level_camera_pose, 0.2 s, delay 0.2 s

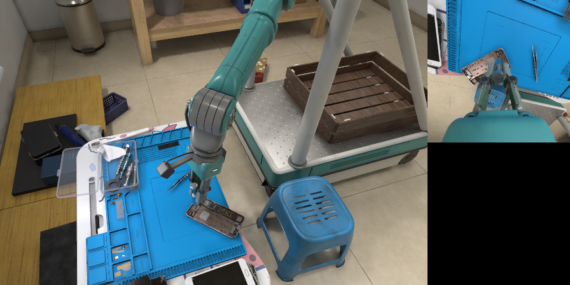R -33 592 401, -14 99 -10, -59 0 81, 14. Camera 673, 0 72 69, 100 -1 0
R492648350486599490441500581014

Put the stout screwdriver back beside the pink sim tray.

R491649351492599485412500547005
